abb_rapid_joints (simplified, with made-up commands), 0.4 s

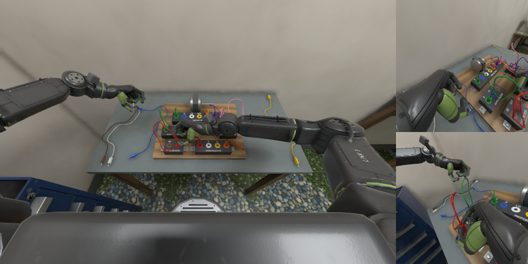R joints 64 34 -93 107 80 -19 50, 369 93 109, -46 67 -58, 83 56 -1, 2, tips 19 34 107, 18 57 108, 6 45 63, -10 43 56, -22 42 50. L joints 87 63 -102 84 137 -45 -17, 519 254 153, -24 -54 -81, -91 42 -1, 12, tips 17 -28 107, 17 -66 108, 6 -44 74, -10 -40 66, -22 -39 60. Torso joints 429. Base. Head 0 56. Camera 94 2 586, 56 0 -83, 0 -100 0
T_ROB_R: MoveAbsJ [64.5,33.9,-92.7,107.2,79.8,-18.9,49.9], v10, fine, tool0;
T_ROB_R: g_MoveTo 1.6;
T_ROB_R: Set_thumb [18.7,34.3,107.1];
T_ROB_R: Set_index [18.4,56.9,108.2];
T_ROB_R: Set_middle [6.3,44.9,62.5];
T_ROB_R: Set_ring [-9.9,42.7,55.6];
T_ROB_R: Set_little [-22.0,42.2,50.4];
T_ROB_L: MoveAbsJ [87.1,63.0,-101.7,83.5,137.1,-44.7,-17.3], v10, fine, tool0;
T_ROB_L: g_MoveTo 12.0;
T_ROB_L: Set_thumb [17.3,-27.8,106.5];
T_ROB_L: Set_index [17.4,-66.1,107.6];
T_ROB_L: Set_middle [6.0,-43.6,74.2];
T_ROB_L: Set_ring [-10.0,-40.3,66.1];
T_ROB_L: Set_little [-21.5,-39.1,59.7];
Set_torso [429.4];
Set_base [0.0,0.0,0.0];
Set_head [0.1,56.1];

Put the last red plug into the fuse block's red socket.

T_ROB_R: MoveAbsJ [63.5,31.8,-94.5,101.7,88.4,-15.9,39.8], v80, fine, tool0;
T_ROB_R: g_MoveTo 0.0;
T_ROB_R: Set_thumb [20.2,54.3,93.1];
T_ROB_R: Set_index [22.9,38.4,94.3];
T_ROB_R: Set_middle [6.3,44.7,62.2];
T_ROB_R: Set_ring [-10.0,42.9,55.5];
T_ROB_R: Set_little [-21.4,41.6,50.5];
T_ROB_L: MoveAbsJ [87.1,63.0,-101.7,83.5,137.2,-44.7,-17.3], v10, fine, tool0;
T_ROB_L: g_MoveTo 12.3;
T_ROB_L: Set_index [17.8,-65.9,107.4];
T_ROB_L: Set_middle [5.9,-43.7,74.5];
T_ROB_L: Set_ring [-10.0,-40.1,65.4];
T_ROB_L: Set_little [-20.8,-39.2,58.8];
Set_base [-0.1,0.0,0.0];
Set_head [0.1,55.9];
